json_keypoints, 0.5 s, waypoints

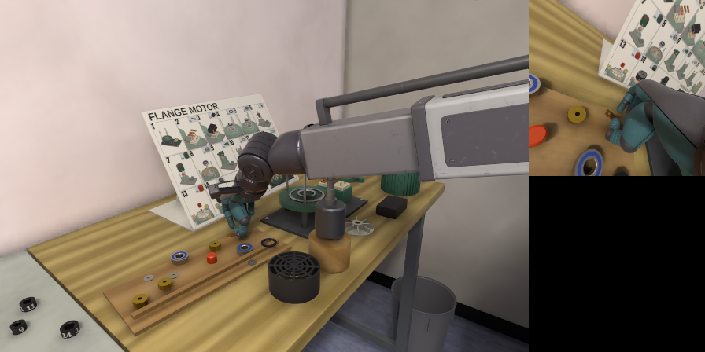R 759 16 832, 2 -1 -100, 90 -44 2, 1, tips 18 34 104, 18 62 104, 7 36 86, -8 31 78, -18 32 70. Base. Camera 296 501 1194, 58 -74 -33, -80 -60 -4
{"arm": {"points": [757.3, 16.9, 952.1, 749.9, 20.7, 832.0, 768.5, 11.5, 832.3], "thumb": [17.8, 33.6, 104.2], "index": [18.3, 62.2, 104.3], "middle": [6.7, 36.4, 86.4], "ring": [-8.4, 31.3, 78.0], "little": [-18.2, 32.1, 69.9]}, "base": [0.0, 0.0, 0.000]}

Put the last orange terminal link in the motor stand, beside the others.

{"arm": {"points": [758.5, 17.0, 941.2, 750.7, 20.8, 821.0, 769.2, 11.3, 821.3], "thumb": [17.6, 36.8, 104.1], "index": [18.8, 58.7, 103.8], "middle": [6.7, 36.0, 86.1], "ring": [-8.4, 31.2, 77.6], "little": [-18.0, 32.3, 70.5]}, "base": [-0.1, 0.2, 0.000]}
